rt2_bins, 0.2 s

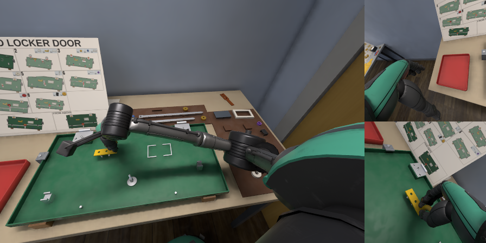R 474 -3 80, 2 2 -100, 98 22 3, 2, tips 14 36 123, 24 52 125, 6 55 125, -10 43 56, -22 42 51. L 399 399 260, 1 -1 -100, -94 -34 -1, 96, tips 15 12 123, 21 -106 124, 4 -106 125, -13 -107 122, -28 -104 102. Base. Head -30 40. Camera 118 -42 498, 60 -38 -70, -49 -87 5

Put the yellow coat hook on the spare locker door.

0 128 127 123 133 118 126 255 128 128 128 128 128 128 128 128 128 128 128 128 128 128 128 128 128 128 128 128 128 0 128 128 128 128 128 128 128 128 128 128 128 128 128 128 128 128 128 128 128 128
